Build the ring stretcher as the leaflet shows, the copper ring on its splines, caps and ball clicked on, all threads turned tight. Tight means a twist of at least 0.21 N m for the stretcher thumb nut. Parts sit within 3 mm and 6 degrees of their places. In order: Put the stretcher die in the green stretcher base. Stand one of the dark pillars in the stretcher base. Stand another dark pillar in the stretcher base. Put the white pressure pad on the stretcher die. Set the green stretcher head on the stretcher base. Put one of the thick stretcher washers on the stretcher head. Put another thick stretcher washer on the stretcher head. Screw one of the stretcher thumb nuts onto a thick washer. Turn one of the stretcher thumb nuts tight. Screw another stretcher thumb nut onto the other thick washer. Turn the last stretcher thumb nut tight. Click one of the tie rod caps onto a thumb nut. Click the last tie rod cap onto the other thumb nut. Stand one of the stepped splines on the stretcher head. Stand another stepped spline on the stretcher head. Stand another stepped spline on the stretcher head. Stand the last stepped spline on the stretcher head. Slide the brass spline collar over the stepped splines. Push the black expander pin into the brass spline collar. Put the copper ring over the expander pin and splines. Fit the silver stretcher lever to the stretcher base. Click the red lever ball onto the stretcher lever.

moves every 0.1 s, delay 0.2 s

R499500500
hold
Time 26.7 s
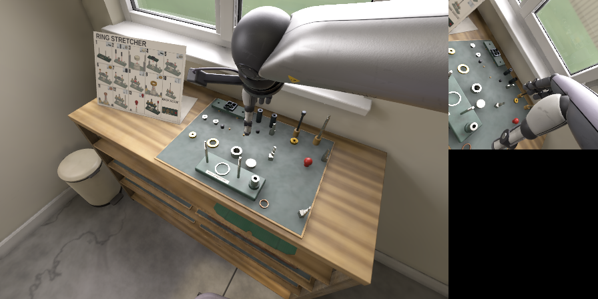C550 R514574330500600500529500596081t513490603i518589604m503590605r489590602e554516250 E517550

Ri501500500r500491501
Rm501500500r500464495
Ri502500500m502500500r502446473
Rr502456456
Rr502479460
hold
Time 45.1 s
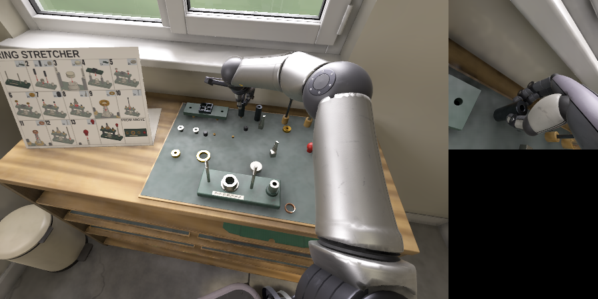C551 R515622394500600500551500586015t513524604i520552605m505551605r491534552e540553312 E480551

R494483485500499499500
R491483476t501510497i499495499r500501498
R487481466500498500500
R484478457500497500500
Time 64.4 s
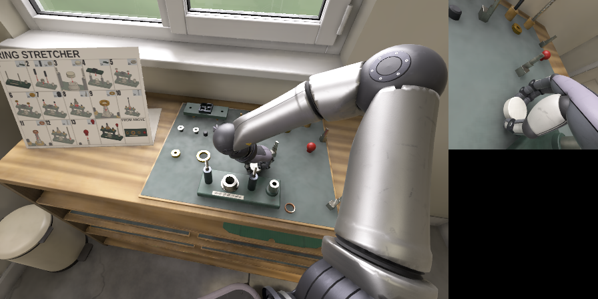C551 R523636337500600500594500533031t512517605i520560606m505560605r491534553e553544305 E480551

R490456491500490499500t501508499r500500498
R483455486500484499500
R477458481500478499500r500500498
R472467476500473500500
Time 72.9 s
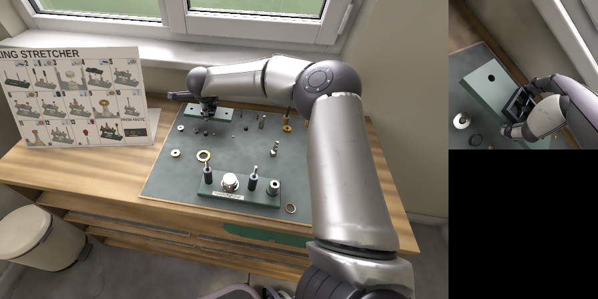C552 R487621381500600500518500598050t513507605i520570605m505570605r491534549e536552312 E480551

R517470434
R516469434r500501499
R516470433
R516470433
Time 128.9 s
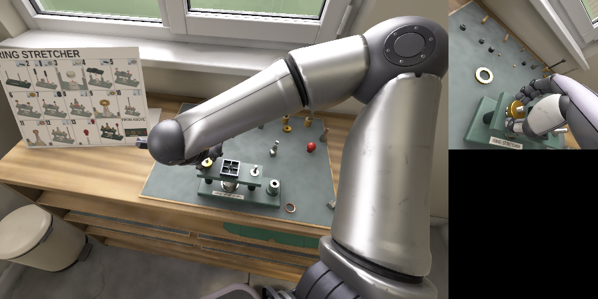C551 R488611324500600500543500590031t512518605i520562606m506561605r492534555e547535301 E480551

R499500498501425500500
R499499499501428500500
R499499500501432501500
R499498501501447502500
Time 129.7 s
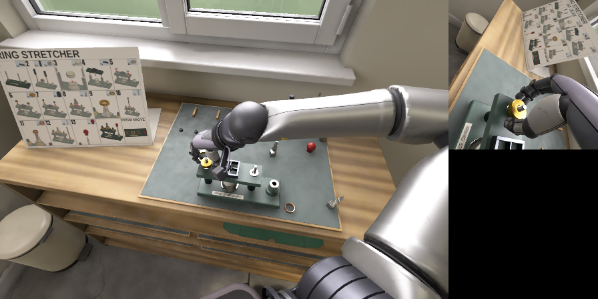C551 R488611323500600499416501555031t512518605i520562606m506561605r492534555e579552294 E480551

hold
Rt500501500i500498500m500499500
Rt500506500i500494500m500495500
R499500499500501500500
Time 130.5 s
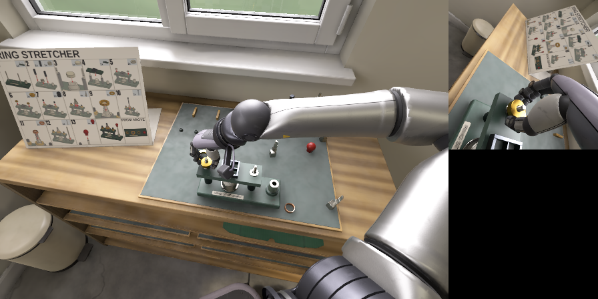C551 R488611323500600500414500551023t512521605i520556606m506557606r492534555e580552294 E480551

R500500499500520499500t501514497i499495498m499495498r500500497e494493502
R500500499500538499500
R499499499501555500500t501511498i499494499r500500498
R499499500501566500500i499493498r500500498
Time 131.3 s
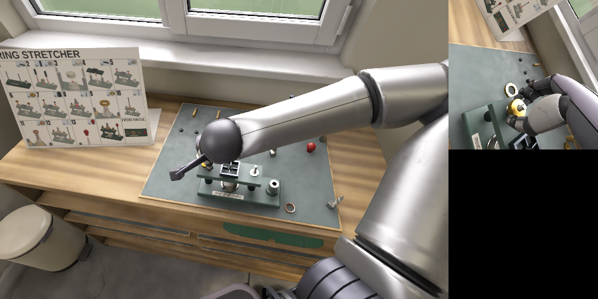C551 R488611323501600499478502598021t512523605i520556605m505556605r492534551e567542297 E480551

R499499500502575500500
R499499499501575499500t503513497i499495499r500501498
R499499499501576499500
R500499499501576499500
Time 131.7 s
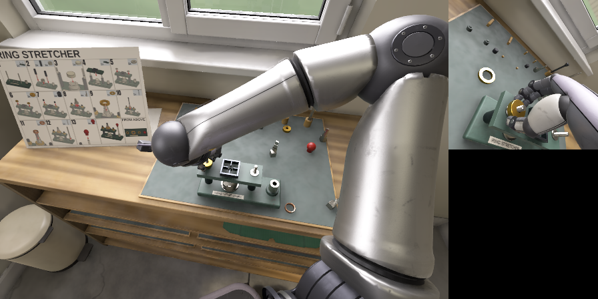C551 R488611324500600500556501583021t512521604i520555605m505555605r492534549e546535301 E480551

R500499500501576500500
R500500500500575500500t503512497m501497499r500501499
R500499500500575500500
R500499500500575500500
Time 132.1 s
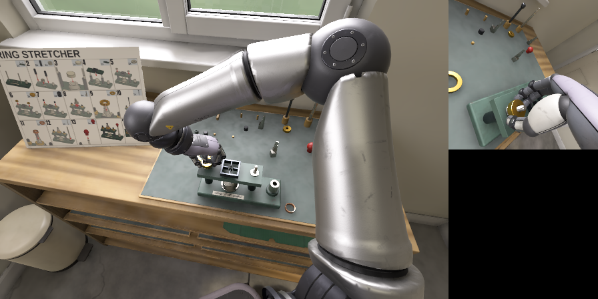C551 R489611323500600500599500516021t512522604i520555605m505555605r492535547e532536303 E480551

R500500500500576500500
R500500500500576500500
R500500500500576501500
R500499500500576501500e541514508
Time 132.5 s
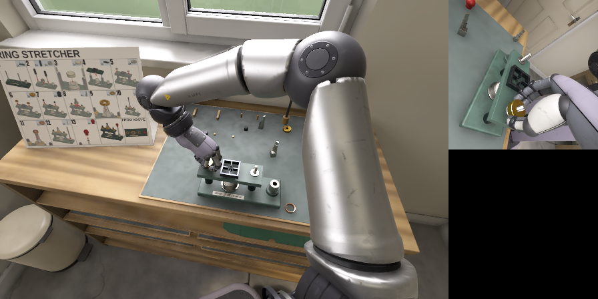C551 R488611323501600500580500440021t512522604i520556605m506556605r492536547e529540306 E480551

R500499500500576501500e558525510
R500500500500576501500e570534508
R500499500500577501500e572530499
R500499500500577500500
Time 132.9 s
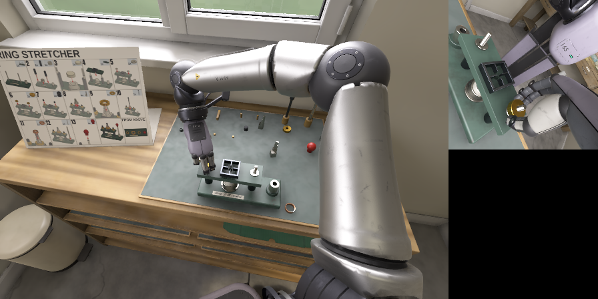C551 R488611323500600501511501401021t512522604i520556605m506556605r492536547e539544308 E480551

R500499500500577501500
R500499499500576501500
R500499499500576502500
R499500499500575502500
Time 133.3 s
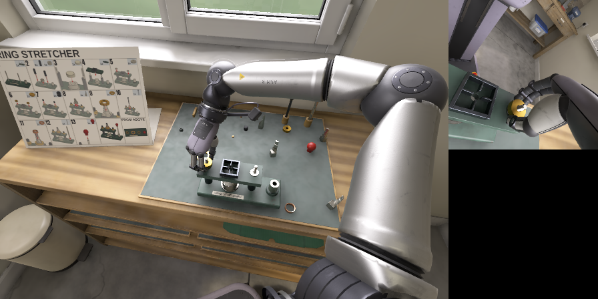C551 R488611323502600501434502425021t512523604i520556605m506556605r492536547e560550307 E480551

R499499499500561503500
R499499499500539503500
hold
hold
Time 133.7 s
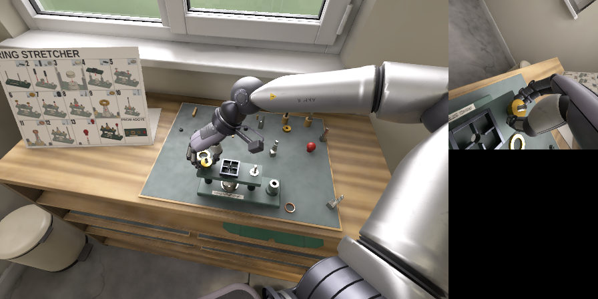C551 R488611324501600500400501494021t512523604i520556605m506557605r492536547e572543295 E480551

Rt504511497i498493498m500495498
hold
Rt504510497
Rt501505499i500497499m500498499
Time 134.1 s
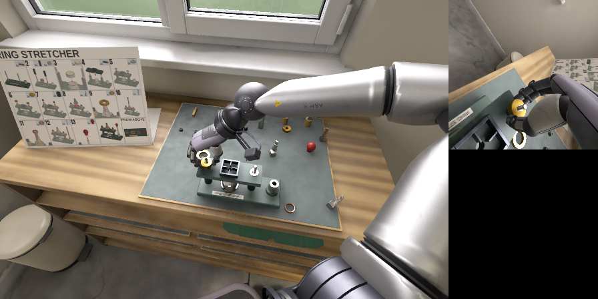C551 R488611323500600500400500500021t512523604i520556605m506556605r492536547e573542293 E480551

Rt499500500i501500500m500501500
R499499499500499499500t499499500i501502500m500502500
R499499499500498499500t500498500i500503500m500503500
R499500499500484499500t500497500i500504500m500504500
R499500500500462500500
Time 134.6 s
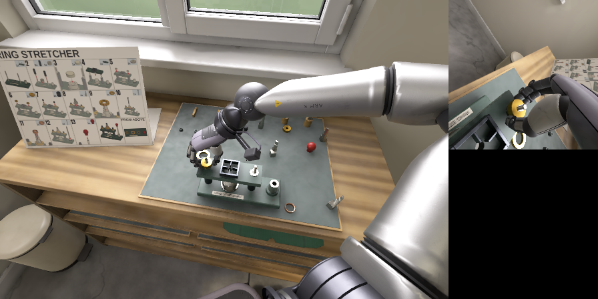C551 R488611323500600500400500499025t512521604i521558605m506558605r492536547e573542294 E480551

R500500500500443500500
R500500501499431501500r500499503
R499499500499426501500r500498505
R498499499499425501500i499500500r500498507
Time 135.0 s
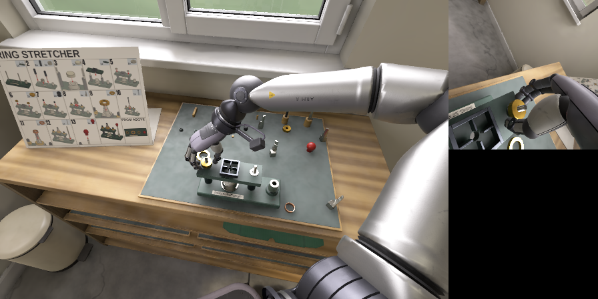C551 R488611324501600501405502470030t512518604i521561605m506561605r492536547e571548299 E480551

R498499498499424501500
R498499498499425500500r500500504
R499499499499425500500
R499499499499425499500
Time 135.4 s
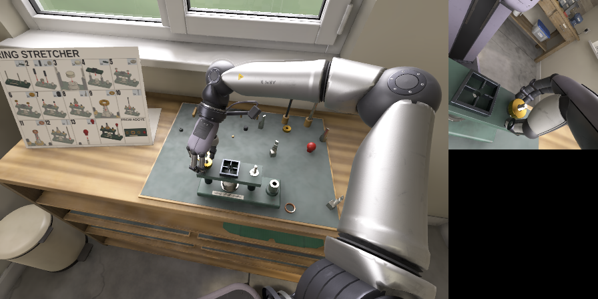C551 R488611324500600501456501410031t512518604i520561605m506561605r492533553e557552308 E480551

R499499499499424499500
R499499499500424499500e462492500
R499499498500425499500e465476491
R499498498500425499500e468460480
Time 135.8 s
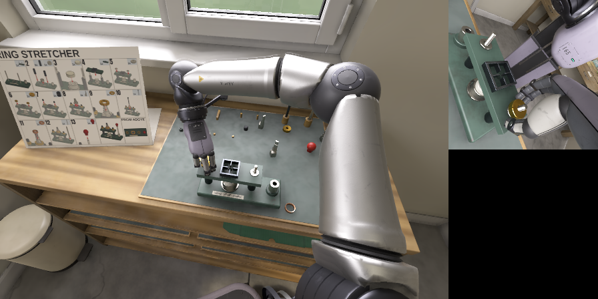C551 R488611324500600500535501406031t512518604i520561605m506561605r492534555e541553312 E480551

R500498498500425499500e476457476
R501498499500425499500
R501499500499425499500
R501499500499425499500
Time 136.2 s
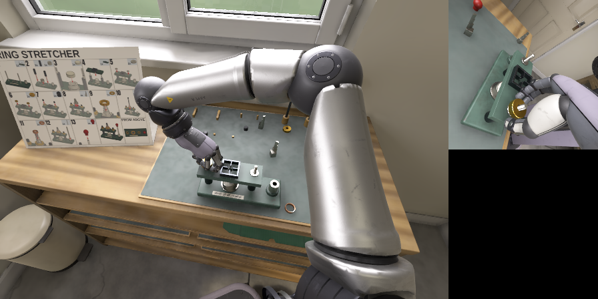C551 R488611323499600501593501462031t512518604i520561605m506561605r492534555e531544308 E480551

R500499499500425499500
R499499499500425500500
R499499498500425500500
R499499498500424500500
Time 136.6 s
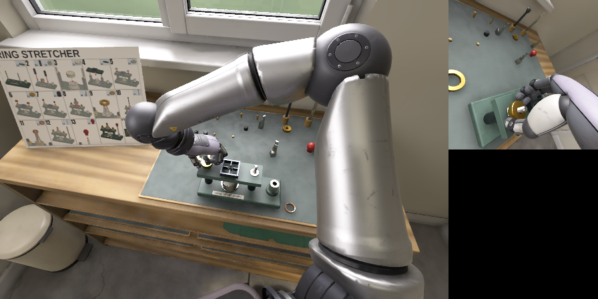C551 R489611324500600500591500541031t512518604i520561605m506561605r492534555e535537304 E480551

R499499498500424500500
R499499498501424500500
R499499498501425500500
R499499498501425500500
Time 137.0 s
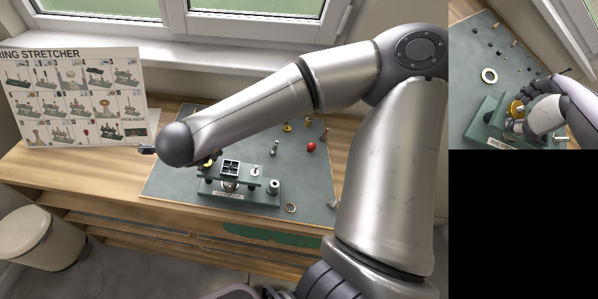C551 R488611324500600499522501598031t512518604i520561605m506561605r492534555e556539301 E480551

R499499499501427500500
R499499500501431500500
R499498501501440501500
R499498501501459502500
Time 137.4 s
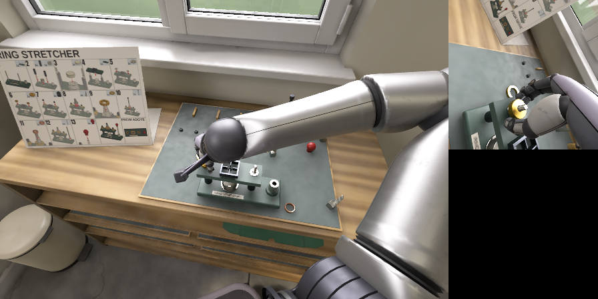C551 R488611323501600499453502588031t512518604i520561605m506561605r492534555e572546297 E480551

R499498501
R499499500501491501500
hold
hold
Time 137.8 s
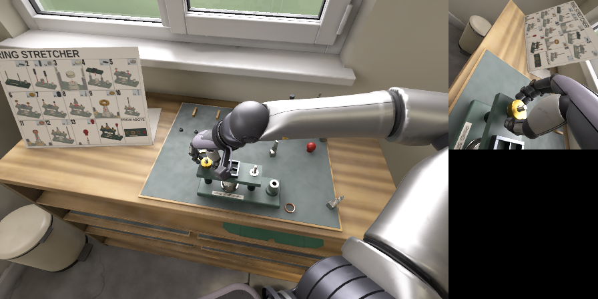C551 R488611323500600500415500552031t512518604i520561605m506561605r492534555e580553294 E480551

hold
Rt500505500i500495500m500496500
R500500500500501499500
R500500500500502499500i500495500m500496500
R499500500500503500500t500499500i500495500m500496500
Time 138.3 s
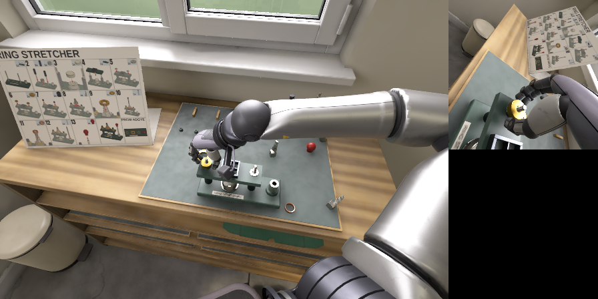C551 R488611323500600500414500550029t512519604i520560605m506561605r492534555e580553294 E480551

Ri500499500m500496500
R499500499500505500500m500498500
R500500499500520500500t501512498i499495499m500497499r500500499e495494502
R500500499500538499500t502521494i499490497m499493497r500500497
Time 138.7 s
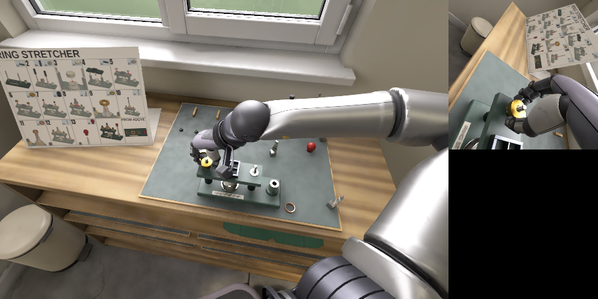C551 R488611324500600500415500552024t512519605i520556606m506556605r492534555e580553294 E480551

R500500499500554500500t502517495i499491497m499494497
R499499500501564500500t502517495i499489497m499492497
R499499500501569501500t503519494i498488496m500490496r500500498e445466515
R499499500502571501500t503521493i498486496m500489496r500500498
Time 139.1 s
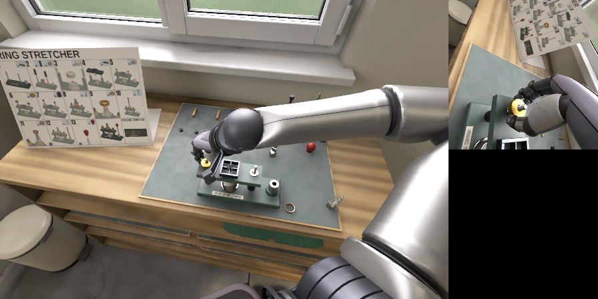C551 R488611323501600499435501576020t512523604i520556605m505556605r492534553e576549296 E480551

R499499500502571500500t503524491i497485495m500488495r500500498
R499499500502571500500r500500498
R499499500502571499500t504525490r500500498
R499499500501572500500r500500498
